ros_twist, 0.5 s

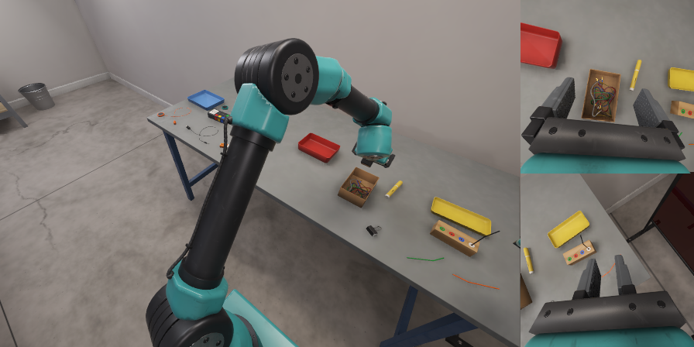R 593 -307 1025, 64 -30 -71, -41 -91 1, 26. L 733 109 993, 70 0 -71, 0 -100 0, 94. Camera 33 50 1503, 55 44 -72, 62 -78 0

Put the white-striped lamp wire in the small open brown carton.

right_twist: {linear: {x: 0.000, y: 0.000, z: 0.000}, angular: {x: 0.00, y: 0.00, z: 0.00}}
right_gripper: {position: 0.026}
left_twist: {linear: {x: -0.035, y: 0.069, z: 0.069}, angular: {x: 0.00, y: 0.00, z: 0.00}}
left_gripper: {position: 0.094}
